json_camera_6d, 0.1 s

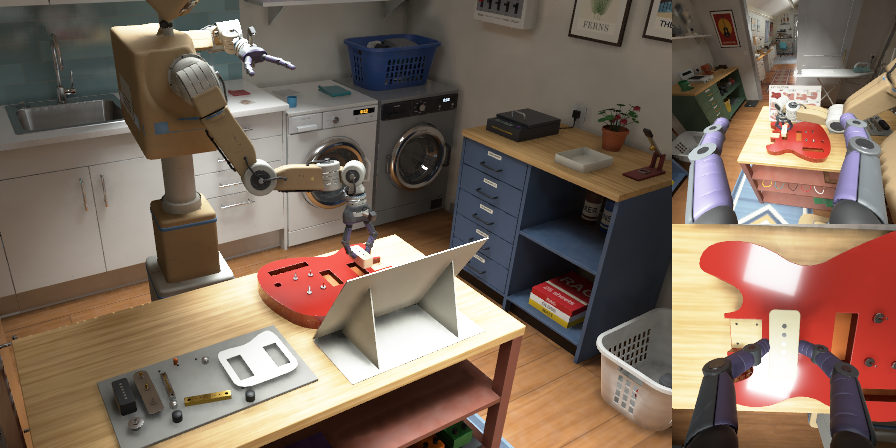R 72 82 1771, 9 95 29, -86 22 -46, 28, tips 0 -23 146, 0 22 146. L -199 -476 1865, 60 55 -58, -78 27 -56, 126, tips 0 75 146, 0 -74 147. Base. Camera 979, 3 -89 -46
{"right": {"position": [0.072, 0.082, 1.771], "rotation": [0.505, 0.206, -0.838, -0.858, 0.225, -0.462], "gripper": 0.028, "thumb": [0.000, -0.023, 0.146], "index": [0.000, 0.022, 0.146]}, "left": {"position": [-0.199, -0.476, 1.865], "rotation": [0.158, -0.790, -0.592, -0.783, 0.265, -0.563], "gripper": 0.126, "thumb": [0.000, 0.075, 0.146], "index": [0.000, -0.074, 0.147]}, "base": [0.000, 0.000, 0.000]}

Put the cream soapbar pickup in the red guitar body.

{"right": {"position": [0.068, 0.093, 1.775], "rotation": [0.492, 0.189, -0.850, -0.857, 0.276, -0.435], "gripper": 0.013, "thumb": [0.000, -0.008, 0.141], "index": [0.000, -0.001, 0.137]}, "left": {"position": [-0.199, -0.476, 1.865], "rotation": [0.159, -0.790, -0.591, -0.783, 0.264, -0.564], "gripper": 0.126, "thumb": [0.000, 0.075, 0.146], "index": [0.000, -0.074, 0.147]}, "base": [0.000, 0.000, 0.000]}
